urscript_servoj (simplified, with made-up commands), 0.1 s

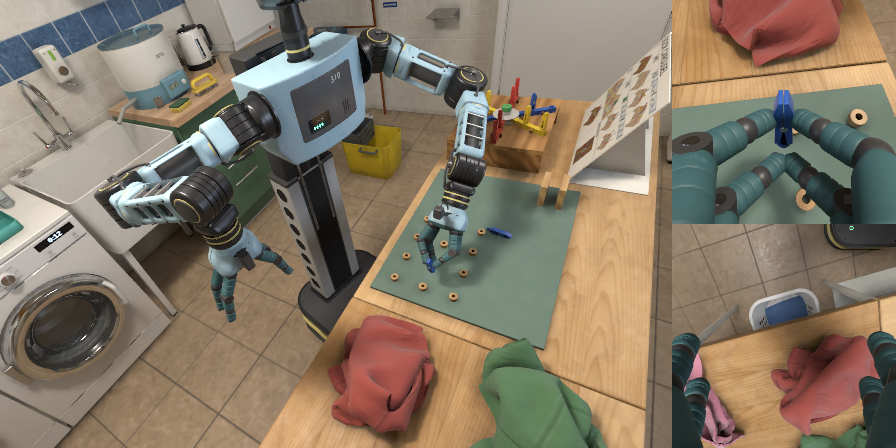R joints -52 84 69 114 -86 107 110, 361 -441 257, 0 0 -100, 0 100 0, 112, tips 19 -66 131, 19 66 131, -19 66 131, -19 -66 131. L joints 65 25 -85 86 -90 42 -122, 497 -81 84, 10 -70 -71, -99 -13 -1, 8, tips 19 12 130, 19 -12 130, -19 -5 131, -19 6 131. Torso joints 727. Base. Camera 840 -543 776, -62 40 -68, 68 71 -19
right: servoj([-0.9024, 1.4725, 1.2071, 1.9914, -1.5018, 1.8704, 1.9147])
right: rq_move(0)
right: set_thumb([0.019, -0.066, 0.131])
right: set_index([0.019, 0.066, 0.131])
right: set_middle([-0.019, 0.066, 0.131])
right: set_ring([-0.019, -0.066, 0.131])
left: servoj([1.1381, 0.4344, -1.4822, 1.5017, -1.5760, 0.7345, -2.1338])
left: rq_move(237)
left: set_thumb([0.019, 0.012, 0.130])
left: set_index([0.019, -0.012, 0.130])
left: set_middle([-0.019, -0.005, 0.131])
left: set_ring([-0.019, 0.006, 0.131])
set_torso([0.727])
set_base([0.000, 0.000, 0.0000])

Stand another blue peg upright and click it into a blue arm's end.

left: servoj([0.9755, 0.3957, -1.3830, 1.3867, -1.4199, 0.6084, -2.4092])
left: rq_move(255)
left: set_thumb([0.019, 0.002, 0.126])
left: set_index([0.019, 0.003, 0.123])
left: set_middle([-0.019, 0.013, 0.121])
left: set_ring([-0.019, -0.012, 0.121])
set_base([0.000, 0.000, 0.0002])
